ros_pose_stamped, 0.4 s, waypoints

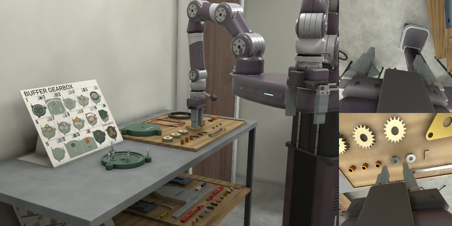R 142 -439 71, 0 0 -100, -81 -58 0, 34. L 247 340 274, 0 0 -100, 0 -100 0, 94. Base. Camera 980 1118 483, -40 -89 -20, -91 41 1
right_pose: {position: {x: 0.1418, y: -0.4387, z: 0.0707}, orientation: {x: -0.890, y: 0.456, z: 0.001, w: 0.002}}
right_gripper: {position: 0.0345}
left_pose: {position: {x: 0.2471, y: 0.3399, z: 0.2742}, orientation: {x: -1.000, y: 0.000, z: 0.000, w: 0.000}}
left_gripper: {position: 0.0940}
base: {forward: 0.0000, left: 0.0000, turn_left: 0.000}

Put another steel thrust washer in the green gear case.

right_pose: {position: {x: 0.1426, y: -0.4392, z: 0.0265}, orientation: {x: -0.890, y: 0.456, z: 0.000, w: 0.002}}
left_pose: {position: {x: 0.2472, y: 0.3398, z: 0.2742}, orientation: {x: -1.000, y: 0.000, z: 0.000, w: 0.000}}
base: {forward: 0.0000, left: 0.0001, turn_left: 0.000}
